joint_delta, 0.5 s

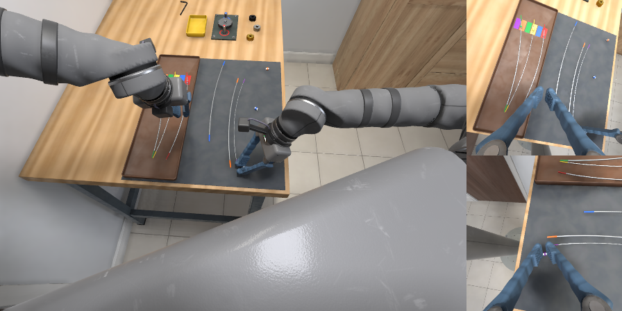R joints 37 66 -69 136 -135 66 -33, 326 -145 17, 9 49 -87, 98 -18 0, 7. L joints 109 14 -122 115 -128 59 -103, 491 -35 120, 36 -22 -91, -33 -94 9, 6. Camera 80 -23 605, 43 -17 -89, -36 -93 0

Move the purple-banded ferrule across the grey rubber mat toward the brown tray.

R499500499499498499500515 L499502500506495498503502
